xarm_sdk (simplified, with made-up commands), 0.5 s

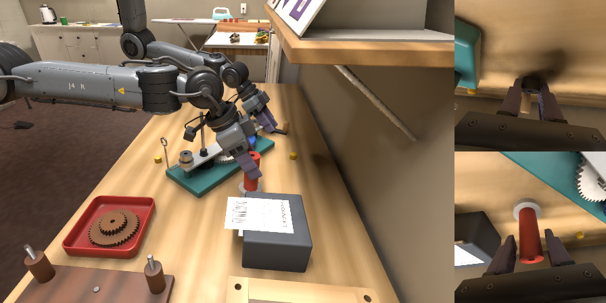R 555 96 76, 41 28 -87, -57 82 0, 50. L 455 396 20, 63 14 -77, -22 98 0, 31. Base. Camera 771 -312 409, -48 69 -54, 82 58 0
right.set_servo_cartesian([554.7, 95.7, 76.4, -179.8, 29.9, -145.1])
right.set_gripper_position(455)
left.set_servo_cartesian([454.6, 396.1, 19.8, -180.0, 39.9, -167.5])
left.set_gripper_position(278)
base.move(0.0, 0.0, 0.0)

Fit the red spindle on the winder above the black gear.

right.set_servo_cartesian([554.9, 95.3, 76.4, -179.8, 29.9, -145.1])
right.set_gripper_position(0)
left.set_servo_cartesian([454.9, 395.7, 22.8, -180.0, 39.9, -167.7])
left.set_gripper_position(0)
base.move(0.1, -0.1, 0.0)
